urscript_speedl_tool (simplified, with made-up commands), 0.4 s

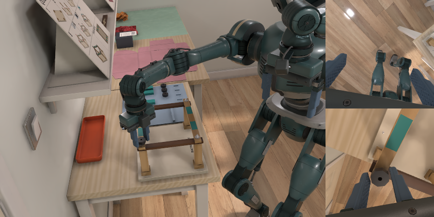R -128 676 854, 0 100 0, 74 0 67, 35. L 266 442 667, 0 100 0, -65 0 76, 110. Base. Camera 840, -4 55 84, 100 8 0

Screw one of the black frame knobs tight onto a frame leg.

right: speedl(in_tool([0.000, 0.000, 0.000, 0.00, 0.01, -2.08]), a=5)
right: rq_move(174)
left: speedl(in_tool([0.000, 0.000, 0.000, 0.00, 0.00, 0.00]), a=5)
left: rq_move(0)
set_base([0.000, 0.000, 0.000])
